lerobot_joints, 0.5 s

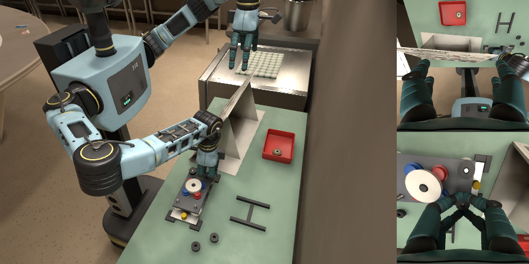R joints 96 37 -104 106 92 -79 -28, 447 -113 63, 0 0 -100, -11 99 0, 0, tips 19 -5 130, 19 6 130, -19 6 130, -19 -5 130. L joints 126 14 -91 57 -63 115 -41, 491 88 402, 0 0 -100, 0 -100 0, 112, tips 19 66 131, 19 -66 131, -19 -66 131, -19 66 131. Torso joints 654. Base. Camera 640 -609 729, -30 68 -67, 93 37 -5
{"right_j1.pos": 96.3, "right_j2.pos": 37.0, "right_j3.pos": -103.8, "right_j4.pos": 105.7, "right_j5.pos": 91.9, "right_j6.pos": -79.0, "right_j7.pos": -28.1, "right_grip.pos": 0, "right_thumb_x.pos": 19.2, "right_thumb_y.pos": -5.3, "right_thumb_z.pos": 130.5, "right_index_x.pos": 18.6, "right_index_y.pos": 5.6, "right_index_z.pos": 129.9, "right_middle_x.pos": -18.6, "right_middle_y.pos": 6.5, "right_middle_z.pos": 130.2, "right_ring_x.pos": -18.6, "right_ring_y.pos": -4.5, "right_ring_z.pos": 130.1, "left_j1.pos": 126.4, "left_j2.pos": 13.9, "left_j3.pos": -91.0, "left_j4.pos": 56.7, "left_j5.pos": -63.1, "left_j6.pos": 115.0, "left_j7.pos": -41.4, "left_grip.pos": 100, "left_thumb_x.pos": 18.6, "left_thumb_y.pos": 66.1, "left_thumb_z.pos": 131.0, "left_index_x.pos": 18.6, "left_index_y.pos": -66.1, "left_index_z.pos": 131.0, "left_middle_x.pos": -18.6, "left_middle_y.pos": -66.1, "left_middle_z.pos": 131.0, "left_ring_x.pos": -18.6, "left_ring_y.pos": 66.1, "left_ring_z.pos": 131.0, "t1.pos": 654.0, "forward.pos": 0.0, "left.pos": 0.0, "turn_left.pos": 0.0}

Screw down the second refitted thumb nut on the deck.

{"right_j1.pos": 97.2, "right_j2.pos": 37.0, "right_j3.pos": -104.7, "right_j4.pos": 106.0, "right_j5.pos": 92.2, "right_j6.pos": -78.3, "right_j7.pos": 22.9, "right_grip.pos": 0, "right_thumb_x.pos": 18.7, "right_thumb_y.pos": 5.5, "right_thumb_z.pos": 125.4, "right_index_x.pos": 18.6, "right_index_y.pos": -10.5, "right_index_z.pos": 121.4, "right_middle_x.pos": -18.6, "right_middle_y.pos": -10.7, "right_middle_z.pos": 120.9, "right_ring_x.pos": -18.6, "right_ring_y.pos": 12.3, "right_ring_z.pos": 120.8, "left_j1.pos": 126.4, "left_j2.pos": 13.9, "left_j3.pos": -91.0, "left_j4.pos": 56.7, "left_j5.pos": -63.1, "left_j6.pos": 115.0, "left_j7.pos": -41.4, "left_grip.pos": 100, "left_thumb_x.pos": 18.6, "left_thumb_y.pos": 66.1, "left_thumb_z.pos": 131.0, "left_index_x.pos": 18.6, "left_index_y.pos": -66.1, "left_index_z.pos": 131.0, "left_middle_x.pos": -18.6, "left_middle_y.pos": -66.1, "left_middle_z.pos": 131.0, "left_ring_x.pos": -18.6, "left_ring_y.pos": 66.1, "left_ring_z.pos": 131.0, "t1.pos": 653.7, "forward.pos": 0.0, "left.pos": 0.0, "turn_left.pos": 0.0}
